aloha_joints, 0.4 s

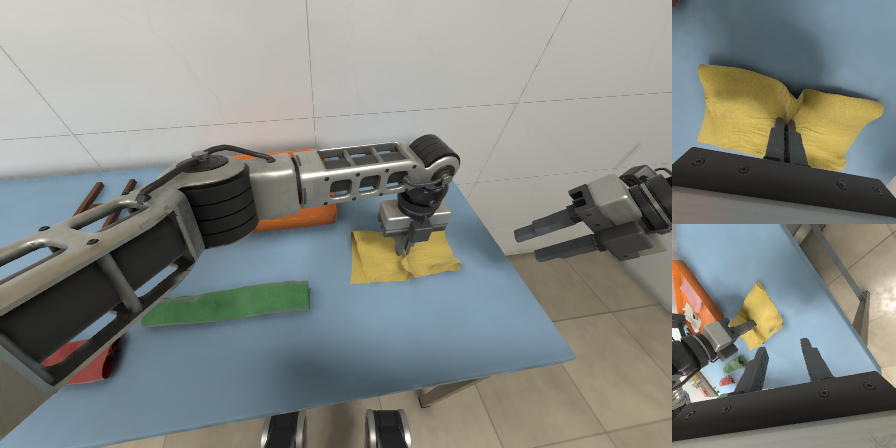R joints 108 93 -115 116 -66 62 -145, 364 -314 114, 19 54 -82, -28 -77 -57, 46. L joints 74 -14 -89 59 -106 86 81, 428 -135 14, 0 0 -100, 15 -99 0, 3. Torso joints 351. Base. Head 0 49. Camera 118 0 442, 66 0 -75, 0 -100 0
[1.295, -0.237, -1.552, 1.022, -1.842, 1.503, 1.414, 0.03, 1.886, 1.630, -2.011, 2.031, -1.153, 1.077, -2.538, 0.42, 0.351, 0.000, 0.000, 0.000, 0.000, 0.849]

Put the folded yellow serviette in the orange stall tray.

[1.311, -0.229, -1.541, 1.042, -1.832, 1.520, 1.422, 0.04, 1.886, 1.630, -2.011, 2.031, -1.153, 1.077, -2.538, 0.42, 0.351, 0.000, 0.000, 0.000, -0.001, 0.850]
